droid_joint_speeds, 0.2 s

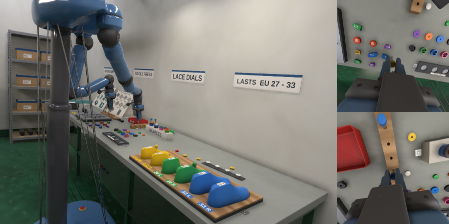R joints -44 46 31 -6 -72 46, 537 193 81, 14 0 -99, -1 -100 0, 16. L joints 9 -21 138 0 -112 -9, 302 251 166, 9 1 -100, 0 -100 -1, 16. Torso joints 816. Base. Camera -393 -1423 436, 60 79 -15, 80 -59 9

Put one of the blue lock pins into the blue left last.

[0.00, -0.11, 0.36, 0.01, -0.24, -0.03, 1.00, 0.00, 0.00, 0.00, 0.00, 0.00, 0.00, 1.00, 0.000, 0.000, 0.000, 0.00]
